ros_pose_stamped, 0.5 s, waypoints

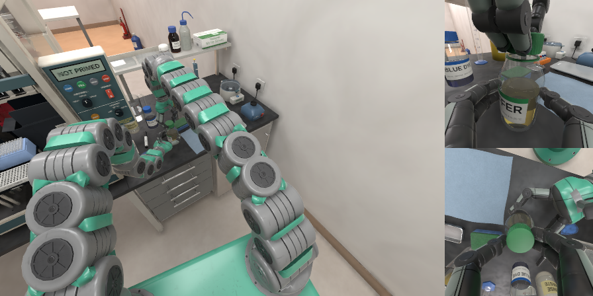R 797 -38 141, 0 0 -100, -49 87 0, 34, tips 0 -25 145, 12 27 146, -12 26 146. L 790 -31 61, 82 -53 -19, -54 -84 0, 60, tips 0 41 145, 12 -35 146, -12 -36 146. Camera 22 -29 768, 61 -25 -76, -37 -93 0
right_pose: {position: {x: 0.7969, y: -0.0381, z: 0.1409}, orientation: {x: 0.256, y: -0.967, z: -0.002, w: 0.001}}
right_gripper: {position: 0.0336}
right_thumb: {thumb_x: 0.0000, thumb_y: -0.0247, thumb_z: 0.1450}
right_index: {index_x: 0.0115, index_y: 0.0267, index_z: 0.1463}
right_middle: {middle_x: -0.0115, middle_y: 0.0255, middle_z: 0.1462}
left_pose: {position: {x: 0.7901, y: -0.0310, z: 0.0610}, orientation: {x: 0.740, y: -0.219, z: 0.609, w: 0.181}}
left_gripper: {position: 0.0595}
left_thumb: {thumb_x: 0.0000, thumb_y: 0.0409, thumb_z: 0.1453}
left_index: {index_x: 0.0115, index_y: -0.0355, index_z: 0.1463}
left_middle: {middle_x: -0.0115, middle_y: -0.0361, middle_z: 0.1463}

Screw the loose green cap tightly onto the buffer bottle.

right_pose: {position: {x: 0.7950, y: -0.0372, z: 0.1389}, orientation: {x: -0.214, y: -0.977, z: 0.002, w: 0.001}}
right_gripper: {position: 0.0192}
right_thumb: {thumb_x: 0.0000, thumb_y: 0.0027, thumb_z: 0.1338}
right_index: {index_x: 0.0115, index_y: 0.0010, index_z: 0.1375}
right_middle: {middle_x: -0.0115, middle_y: 0.0008, middle_z: 0.1373}
left_pose: {position: {x: 0.7905, y: -0.0307, z: 0.0602}, orientation: {x: 0.742, y: -0.213, z: 0.611, w: 0.177}}
left_gripper: {position: 0.0451}
left_thumb: {thumb_x: 0.0000, thumb_y: 0.0083, thumb_z: 0.1365}
left_index: {index_x: 0.0115, index_y: -0.0096, index_z: 0.1395}
left_middle: {middle_x: -0.0115, middle_y: -0.0112, middle_z: 0.1404}
